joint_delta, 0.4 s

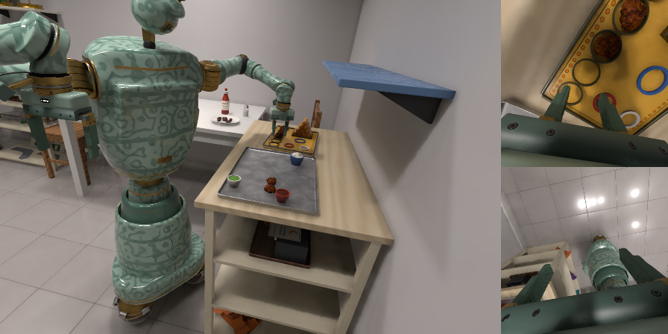R joints 133 78 -98 131 -116 128 -115, 363 -326 220, 0 0 -100, -82 -58 0, 110. L joints 86 117 -89 118 -116 89 116, 265 556 63, -1 0 -100, 63 77 -1, 47. Torso joints 238. Base. Camera 991 -428 460, -60 66 -44, 71 70 8

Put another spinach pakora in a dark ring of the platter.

R503500502500501504498500 L485368552569450551535500 T498 B500500500
